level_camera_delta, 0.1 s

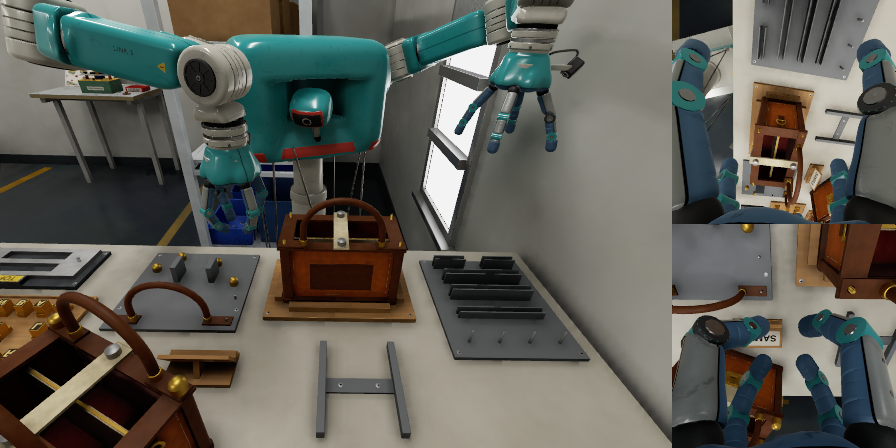R -150 266 431, -1 100 -1, 72 0 -70, 34, tips 0 -24 123, 24 0 123, 0 24 123, -23 0 123. L 289 146 532, 0 100 0, 82 0 -57, 126, tips 0 72 124, 73 0 123, 0 -73 124, -73 0 123. Base. Camera 1306, 1 53 85, 100 -3 0

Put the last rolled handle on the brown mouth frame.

R453527492500500500501i500500500m500500499 L500500500t500500500i500500501m500500500r501500500 B500500500
